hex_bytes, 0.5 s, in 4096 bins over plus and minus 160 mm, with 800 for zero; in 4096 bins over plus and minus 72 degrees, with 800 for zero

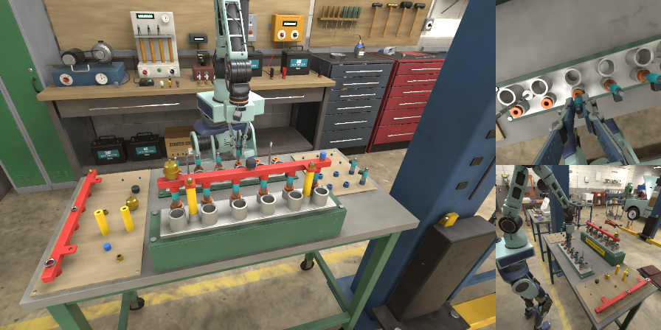R -23 460 827, 0 100 0, -97 0 -24, 15. Base. Camera 567, 1 54 84, 100 -3 0

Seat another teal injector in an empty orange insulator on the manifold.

80280287D800800800FFF800800800
